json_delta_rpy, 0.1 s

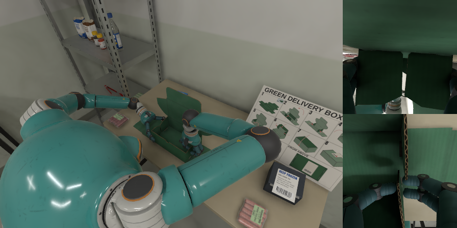R 407 -103 820, 1 1 -100, 1 -100 -1, 9, tips 0 -14 129, 12 12 130, -12 12 130. L 423 101 813, -5 -92 -39, 100 -4 -2, 126, tips 0 86 138, 12 -68 146, -12 -73 145. Base. Camera -14 -390 1573, 53 49 -70, 63 -78 -7

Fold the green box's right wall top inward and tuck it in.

{"right": {"position": {"x": 0.6, "y": -0.5, "z": 9.1}, "rotation": {"roll": 0.1, "pitch": -0.4, "yaw": 0.0}, "grip": 0.36, "thumb": {"thumb_x": 0.0, "thumb_y": -3.7, "thumb_z": 1.0}, "index": {"index_x": 0.0, "index_y": 4.4, "index_z": 0.0}, "middle": {"middle_x": 0.0, "middle_y": 3.0, "middle_z": 0.5}}, "left": {"position": {"x": 0.5, "y": -0.2, "z": -0.4}, "rotation": {"roll": 0.2, "pitch": 0.0, "yaw": 0.1}, "thumb": {"thumb_x": 0.0, "thumb_y": 1.7, "thumb_z": -0.8}, "index": {"index_x": 0.0, "index_y": -2.4, "index_z": -0.3}, "middle": {"middle_x": 0.0, "middle_y": -1.5, "middle_z": -0.6}}}
